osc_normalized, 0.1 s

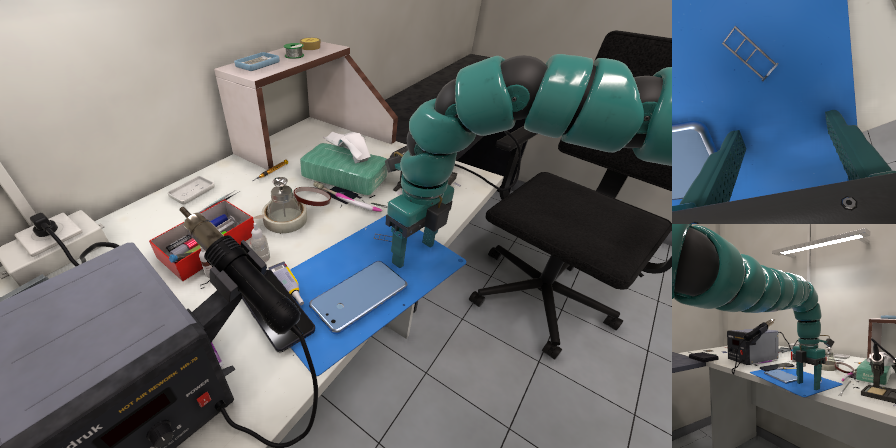R 540 282 15, 0 0 -100, 56 -83 0, 70. Camera 75 454 472, 77 -6 -64, -9 -100 -2

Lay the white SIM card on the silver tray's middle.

[0.004, -0.004, 0.000, 0.000, 0.000, 0.000, -0.28]
